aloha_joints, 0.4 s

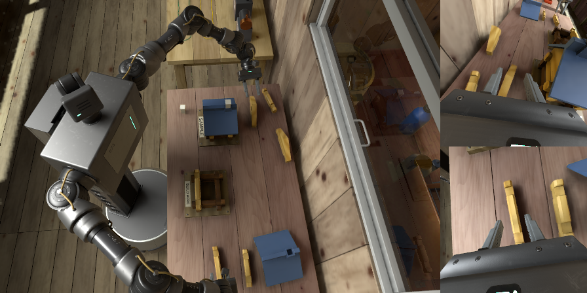R joints 92 29 -131 52 -52 58 -172, 596 -314 72, -24 49 -84, 90 43 0, 47. L joints 88 78 -122 75 -11 56 -124, 514 526 132, 42 -76 -50, -87 -49 0, 47. Torso joints 762. Base. Camera 617 -417 1428, -12 43 -90, 96 29 1
[1.540, 1.361, -2.121, 1.307, -0.192, 0.969, -2.161, 0.43, 1.604, 0.500, -2.288, 0.912, -0.915, 1.005, -3.005, 0.43, 0.762, 0.000, 0.000, 0.000]

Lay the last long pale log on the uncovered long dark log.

[1.540, 1.361, -2.121, 1.307, -0.192, 0.969, -2.161, 0.43, 1.596, 0.497, -2.288, 0.907, -0.908, 1.005, -3.002, 0.43, 0.762, 0.000, 0.000, 0.000]
